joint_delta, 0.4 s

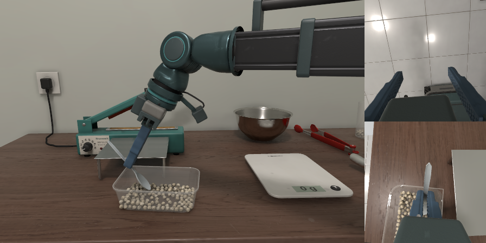R joints 30 72 72 12 -64 -27, 633 -457 79, 47 -5 -88, -10 -99 0, 6. L joints 0 203 139 0 -90 0, 793 170 51, 0 0 -100, 0 -100 0, 80. Torso joints 551. Camera 528 12 277, 0 -97 -24, -100 1 -2

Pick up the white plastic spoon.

R494506506464445533494
